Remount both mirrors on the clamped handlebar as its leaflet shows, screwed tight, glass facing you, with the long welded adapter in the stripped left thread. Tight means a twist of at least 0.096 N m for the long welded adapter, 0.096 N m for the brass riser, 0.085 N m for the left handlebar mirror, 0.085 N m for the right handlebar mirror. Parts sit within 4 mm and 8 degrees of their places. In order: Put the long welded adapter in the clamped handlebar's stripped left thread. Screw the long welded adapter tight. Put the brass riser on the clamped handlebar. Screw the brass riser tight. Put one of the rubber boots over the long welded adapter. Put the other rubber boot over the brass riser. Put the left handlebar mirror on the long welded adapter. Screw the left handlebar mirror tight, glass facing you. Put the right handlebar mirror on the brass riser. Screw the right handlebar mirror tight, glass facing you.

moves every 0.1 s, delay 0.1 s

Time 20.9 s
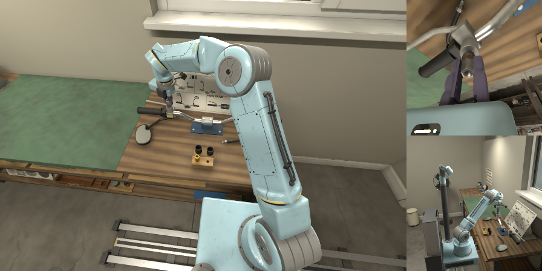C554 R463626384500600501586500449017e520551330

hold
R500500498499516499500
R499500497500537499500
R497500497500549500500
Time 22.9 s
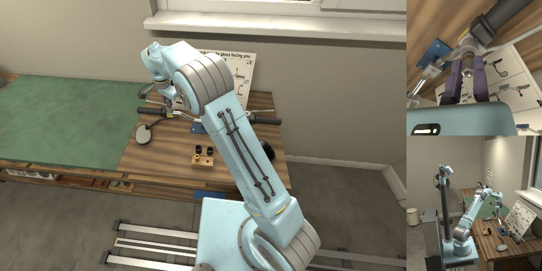C554 R459627386500600500429500570017e498552318

R506500502500557499500
R506500501500557500500
R506500500500557500500
R506500499500558499500
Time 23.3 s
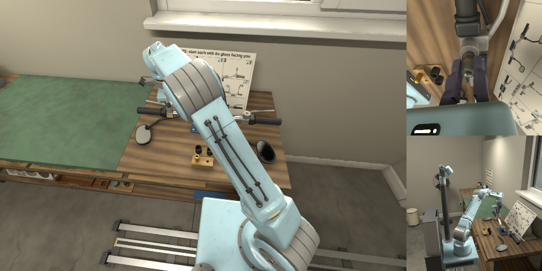C554 R461627387500600500508500600017e493553315

R506500498500558499500
R505500497500555500500
R503500497500535500500
R502500498500513500500
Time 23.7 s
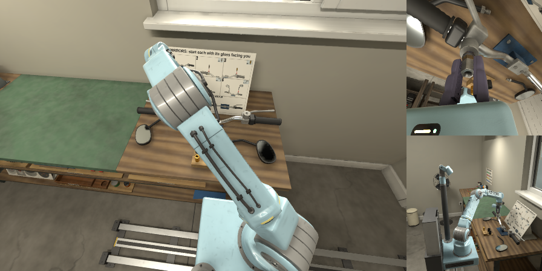C554 R462627386500600501584499554017e486555310

hold
hold
R501500499499500500518
hold
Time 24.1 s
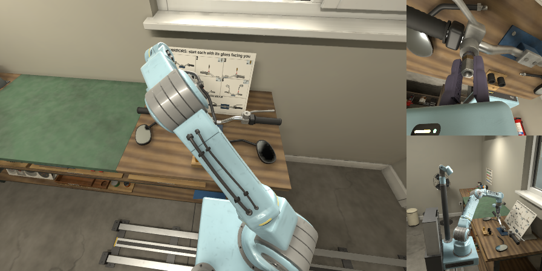C554 R462627386500600501587499549017e486555310

R501500499500499500500
hold
R501500502500489500500
R502500507500468500500
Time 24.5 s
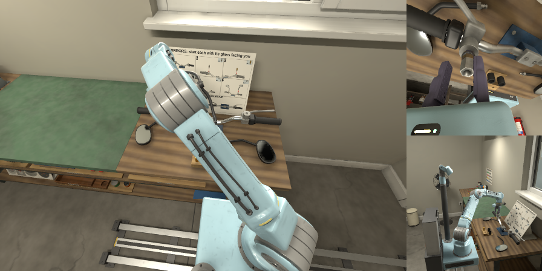C554 R463627386500600500587500549035e486555310

R501500510500451500500
R497500508500444500500
R493500504500444500500
R492500501500443500500
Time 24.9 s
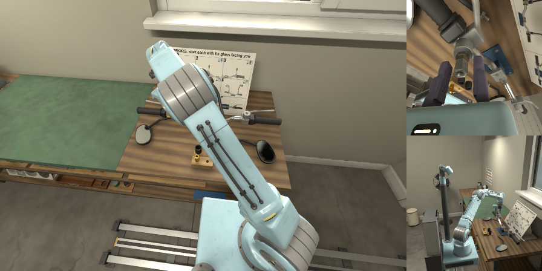C554 R463627389500600500540500592035e491555315

R492500499500443500500
R491500497500443500500
R492500496500443500500
R494500495500443500500
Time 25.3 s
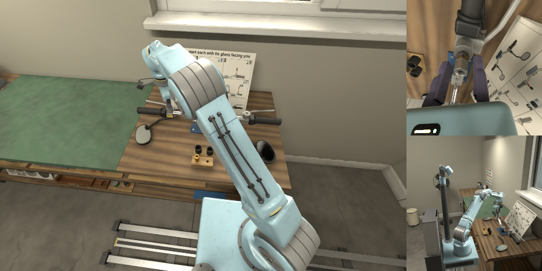C554 R459627389500600500456500590035e496554319

R495500493500443500500
R496500491500443500500
R499500491500443500500
R501500492500444500500
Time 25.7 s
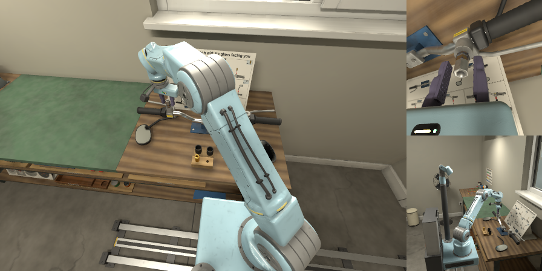C554 R456627386500600500403500523035e500553321

R502500492500443500500
R504500492500443500500
R506500493500444500500
R507500495500445500500
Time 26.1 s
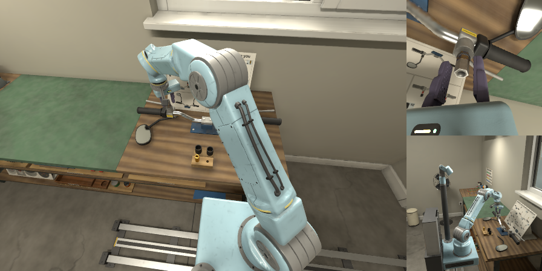C554 R457627382500600500420500440035e506550322

R507500497500445500500
R508500498500445500500
R508500499500446500500
R508500501500447500500
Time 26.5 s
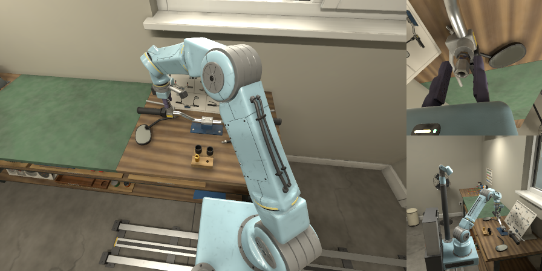C554 R460627381501600500491500400035e513549324

R507500503500448500500
R504500506500449500500
R501500508500450500500
R499501507499464500500
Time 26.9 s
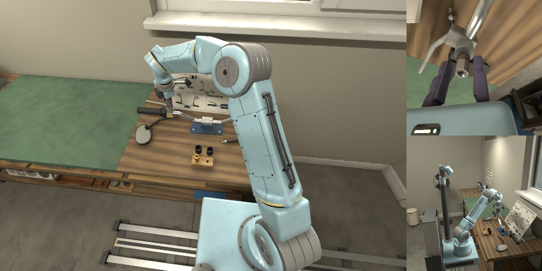C554 R463627382501600500572500431035e519551329

R499500503500484500500
hold
hold
R501501501499501500465
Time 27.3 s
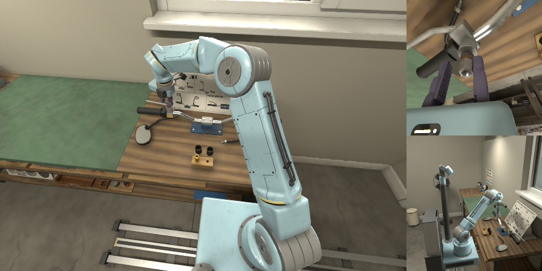C554 R463627384501600501587500450035e520551330

hold
R500500500
hold
R501499499500500500500
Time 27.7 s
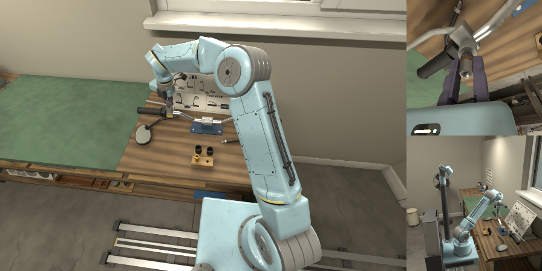C554 R463627384501600500586499449017e520552330

hold
hold
R501499498500514500500
R499499497500535500500
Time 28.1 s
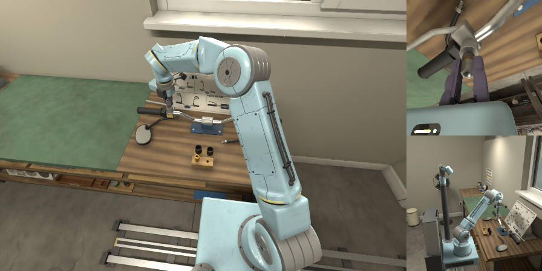C554 R463627384500600500586500449017e520552330

R498499497500548500500
R497499498500552500500
R496499498500553500500
R496499500501554500500
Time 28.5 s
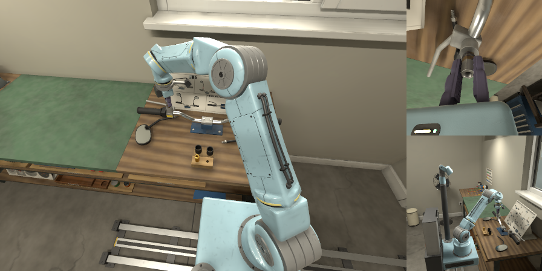C554 R462627383500600500529500404017e515550327

R496499501501554500500
R496499502500555500500
R496499503500555500500
R497499504501554499500
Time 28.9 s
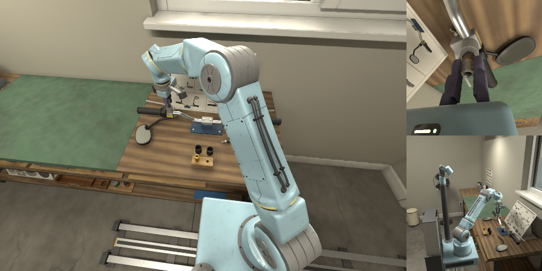C554 R460627383500600500458500409017e511550324

R497499505501554499500
R498499505500554500500
R499499506500554500500
R500499506500556500500
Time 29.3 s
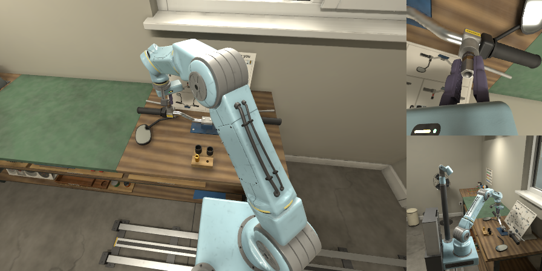C554 R459627384500600500405500469017e505550322

R501499506500556500500
R502499506500557499500
R504499506500558499500
R505499505500558499500
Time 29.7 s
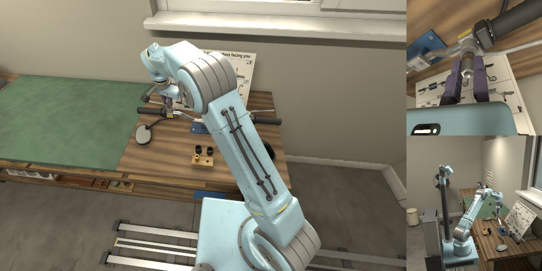C554 R459627386500600500420500560017e498552318

R505499504500557499500
R506499503500557499500
R506499501500557499500
R506499500500557499500
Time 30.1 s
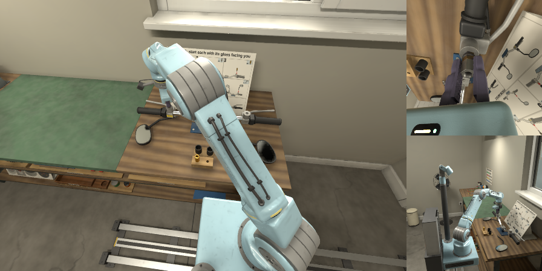C554 R460627387500600500484500599017e494553316

R506499499500557500500
R506499498500558500500
R505499497500556500500
R503499497500537500500
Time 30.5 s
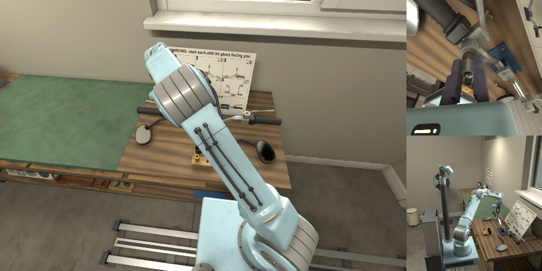C554 R462627387500600500566500575017e488554312

R502499498499515500500
hold
hold
R501499499500499500518
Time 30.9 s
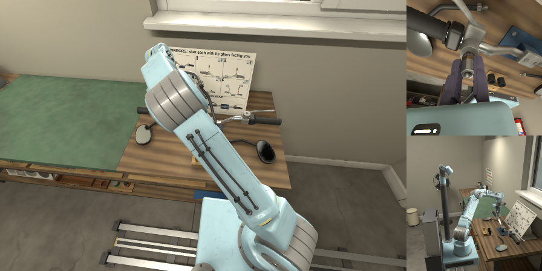C554 R462627386500600500587500549017e486555310

hold
hold
R500500500499500500500
R500501500
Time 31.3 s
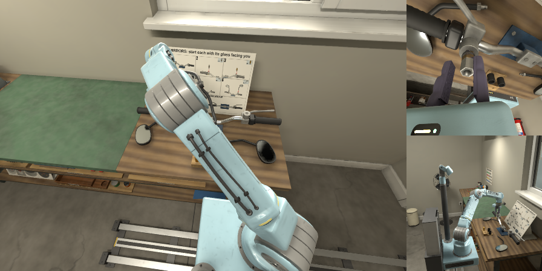C554 R463627386500600501587500549035e486555310

hold
R501500501500491500500
R502500506500470500500
R502500510500452500500
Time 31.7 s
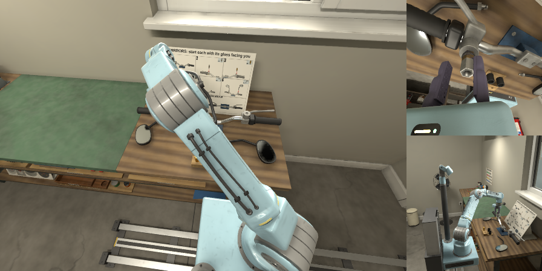C554 R463627386500600500584500554035e486555311

R498500508500445500500
R493500504500443500500
R491500501500443500500
R492500500500444500500
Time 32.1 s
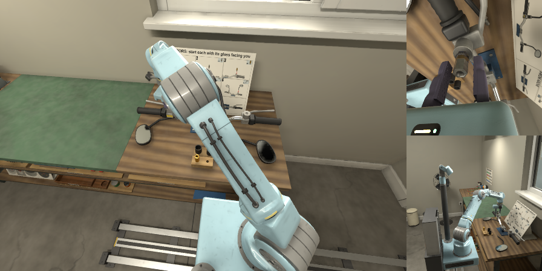C554 R462627389500600500521500598035e492555317

R492500498500443500500
R492500496500443500500
R493500494500443500500
R495500493500443500500
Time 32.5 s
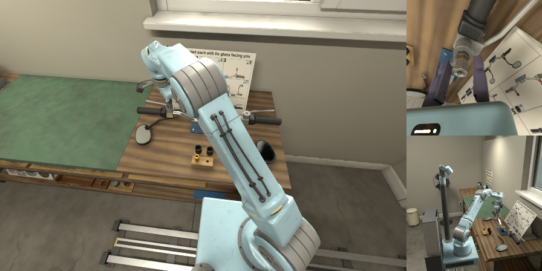C554 R458627388500600500430500572035e498554320

R497500492500443500500
R498500492500443500500
R500500491500443500500
R502500491500442500500
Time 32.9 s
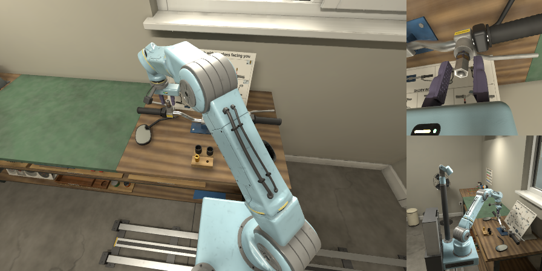C554 R456627385500600500400500493035e503552321

R504499492500443500500
R505500493500443500500
R507501495500444500500
R508500496500445500500
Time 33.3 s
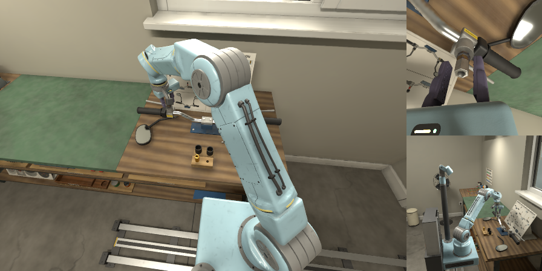C554 R458627382500600500432500426035e508550323

R508499498500445500500
R508500499500446500500
R508500501500447500500
R508500503500448500500
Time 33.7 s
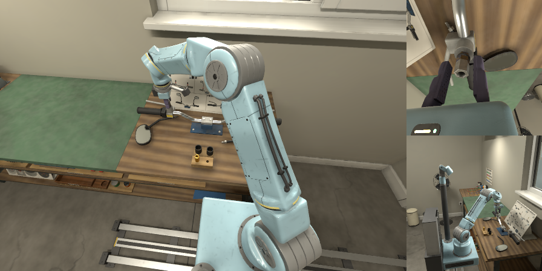C554 R462627381501600500519500402035e516548326

R505500506500449500500
R501500508499450500500
R499501507499461500500
R499500504500481500500
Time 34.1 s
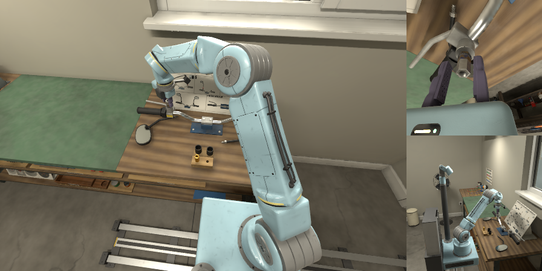C554 R463627383501600500577499436035e519551329

hold
hold
hold
R500501500500500500465
hold
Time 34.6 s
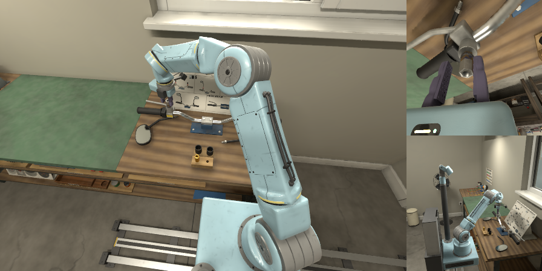C554 R463627384501600500586499450035e520552330

R500500500
hold
hold
hold
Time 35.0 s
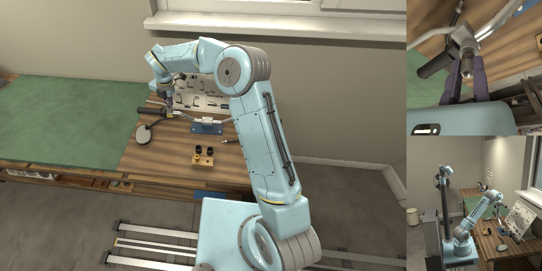C554 R463627384501600500587499450017e520552330

R501500498500512500500
R499500498500534500500
R498500497500548500500
R497500498500552500500
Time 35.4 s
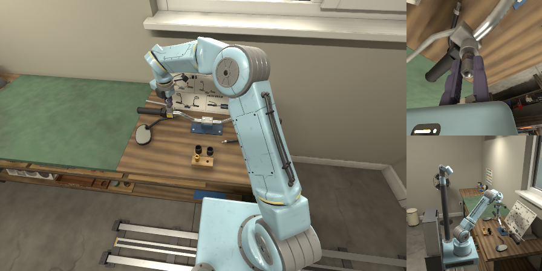C554 R462627384501600500572500431017e518551329

R497500499500552500500
R497500500500553500500
R496500501500555500500
R496500502500555500500
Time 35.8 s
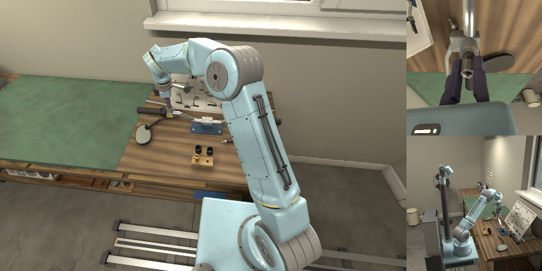C554 R461627383501600500491500400017e512550325

R496500503501555500500
R497500504501555500500
R498499504501554500500
R499499505501554500500
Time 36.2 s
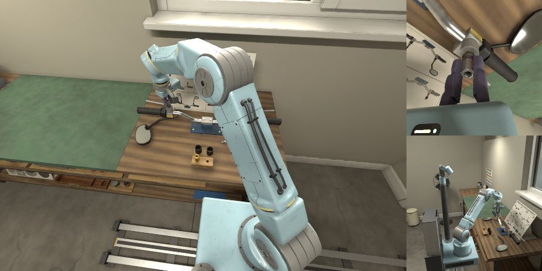C554 R459627383500600500427500432017e508550323

R499499505500554500500
R500499506500555500500
R501499506501557499500
R502499506501557499500
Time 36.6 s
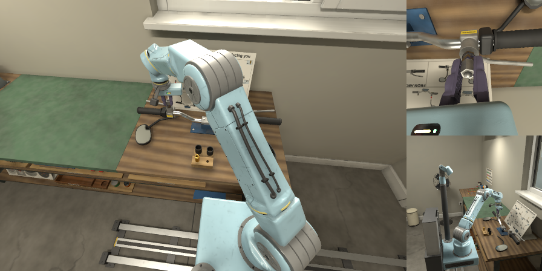C554 R459627385500600500400500508017e502551320

R503499505500556500500
R504499504500557500500
R505499504500558499500
R506499503500557499500
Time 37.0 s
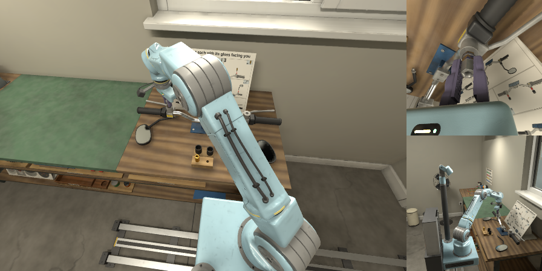C554 R459627386500600500442500582017e497552318

R506499501500557500500
R506499500500558500500
R506500499500557499500
R505500498500557499500
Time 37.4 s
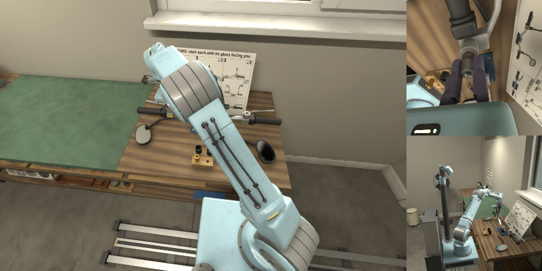C554 R461627387500600500536500593017e490554313

R505500497500557500500
R503499498500540500500
R502499499500516500500
hold
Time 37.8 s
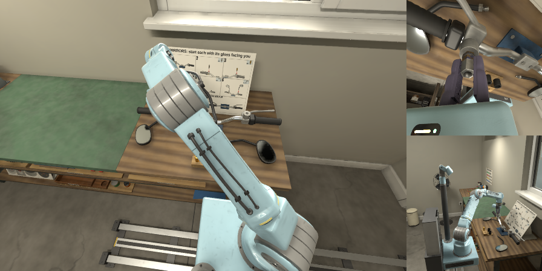C554 R463627386500600500586500552017e486555311

hold
R501499499500500500518
hold
hold
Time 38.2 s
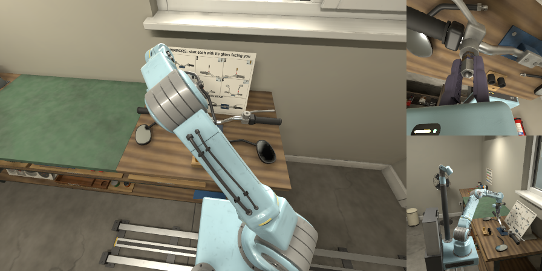C554 R463627386500600501587500549017e486555310

hold
hold
hold
R500500502499493500500
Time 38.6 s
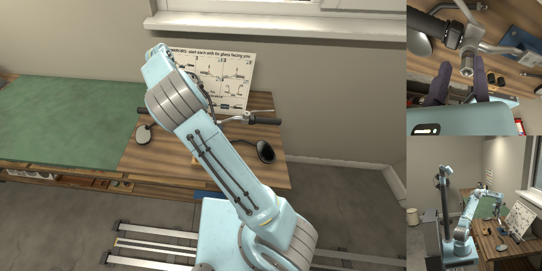C554 R463627386500600501587500549035e486555310

R502500506500472500500
R502501510500453500500
R498500508500445500500
R494500505500443499500
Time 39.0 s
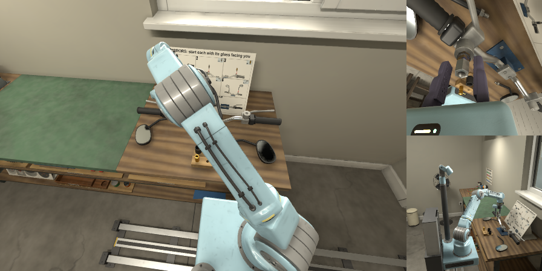C554 R463627389500600500553500585035e489555314

R492499501500443500500
R491500499500443500500
R492501498500443500500
R492500496500443500500
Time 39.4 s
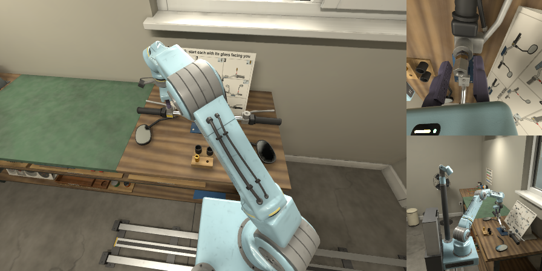C554 R460627389500600500469500595035e494555318

R493500495500443500500
R494500493500443500500
R497500492500443500500
R499499492500443500500
